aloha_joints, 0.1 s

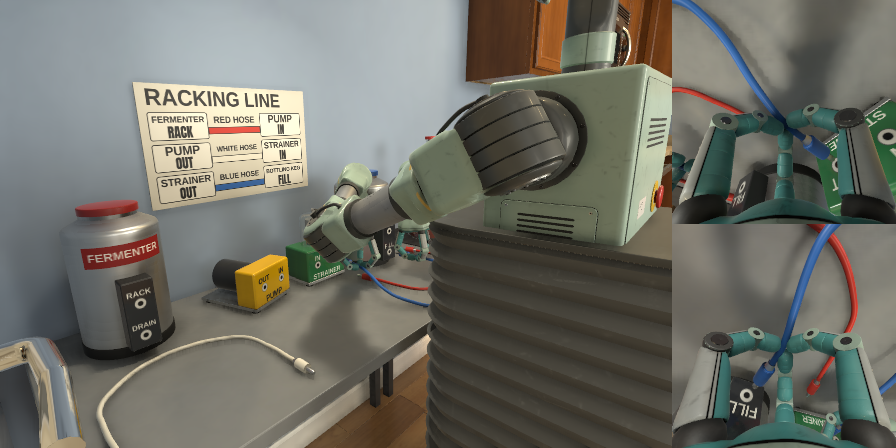R joints 70 42 -82 109 -138 112 121, 441 -196 47, -8 0 -100, 2 100 0, 7, tips 0 -12 132, 9 6 131, -9 7 131. L joints 61 0 -60 75 110 -141 5, 510 -32 50, -6 1 -100, 36 93 -1, 5, tips 0 12 132, 2 -8 129, -11 -4 131. Torso joints 304. Base. Camera -141 667 410, 71 -67 -24, -69 -72 -4
[1.065, 0.004, -1.046, 1.306, 1.916, -2.455, 0.083, 0.04, 0.000, 0.012, 0.132, 0.002, -0.008, 0.129, -0.011, -0.004, 0.131, 1.222, 0.730, -1.423, 1.905, -2.415, 1.955, 2.113, 0.05, 0.000, -0.012, 0.132, 0.009, 0.006, 0.131, -0.009, 0.007, 0.131, 0.304, 0.000, 0.000, 0.000]

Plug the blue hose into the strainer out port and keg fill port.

[1.064, -0.002, -1.034, 1.289, 1.905, -2.447, 0.076, 0.00, 0.000, 0.000, 0.123, -0.006, 0.003, 0.119, 0.006, 0.004, 0.118, 1.222, 0.726, -1.421, 1.888, -2.412, 1.953, 2.110, 0.00, 0.000, 0.000, 0.122, -0.006, -0.003, 0.119, 0.006, -0.004, 0.118, 0.304, 0.000, 0.000, 0.000]
